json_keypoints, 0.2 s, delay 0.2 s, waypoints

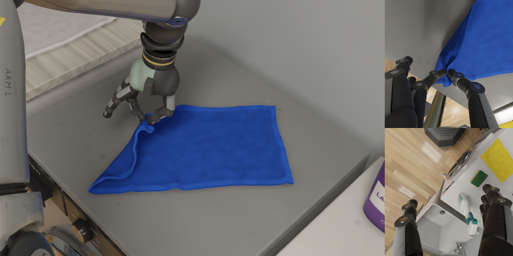R 552 21 1183, 0 0 -100, 0 100 0, 126, tips 0 -75 145, 23 74 147, 0 74 147, -23 74 147. L 191 718 965, -14 3 -99, 96 -23 -14, 1, tips 0 7 146, 23 -77 145, 0 -12 148, -23 -77 145. Camera 258 -8 1656, 2 71 -70, 100 2 5
{"right": {"points": [552.0, 21.4, 1303.1, 551.7, -52.0, 1183.3, 551.7, 94.1, 1182.8], "thumb": [0.0, -75.3, 145.1], "index": [23.0, 73.6, 146.7], "middle": [0.0, 73.6, 146.7], "ring": [-23.0, 73.6, 146.7]}, "left": {"points": [207.6, 713.8, 1083.9, 201.3, 715.5, 963.6, 181.2, 720.4, 966.6], "thumb": [0.0, 6.9, 146.0], "index": [23.0, -77.5, 145.3], "middle": [0.0, -11.7, 147.9], "ring": [-23.0, -77.4, 145.0]}}

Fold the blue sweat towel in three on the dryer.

{"right": {"points": [551.6, 21.5, 1303.1, 551.6, -51.8, 1183.2, 551.5, 94.3, 1183.0]}, "left": {"points": [138.2, 760.7, 1077.1, 130.5, 764.3, 957.0, 112.0, 771.2, 960.0], "thumb": [0.0, -12.3, 136.2], "index": [23.0, -77.7, 144.7], "middle": [0.0, 17.1, 133.0], "ring": [-23.0, -78.1, 144.8]}}
